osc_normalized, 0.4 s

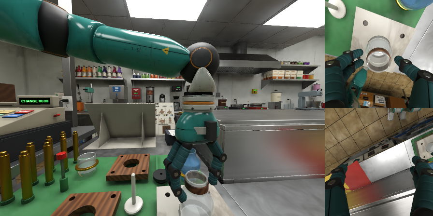R 377 -321 360, 0 0 -100, 0 100 0, 126, tips 0 -75 146, 12 74 147, -12 74 147. L 415 32 115, 0 -1 -100, 62 -79 1, 63, tips 0 41 145, 12 -39 147, -12 -39 146. Base. Head 19 4. Camera 195 30 281, 94 33 -7, 33 -95 0

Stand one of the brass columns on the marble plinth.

[0.000, 0.000, 0.000, 0.000, 0.000, 0.000, -1.00, 0.000, 0.000, 0.000, 0.000, 0.000, 0.000, 0.000, 0.000, 0.000, 0.000, 0.003, 0.201, 0.000, 0.000, 0.000, 0.29, 0.000, -0.069, 0.000, 0.000, 0.067, 0.000, 0.000, 0.068, 0.000, 0.000, 0.000, 0.000, 0.000, 0.000]
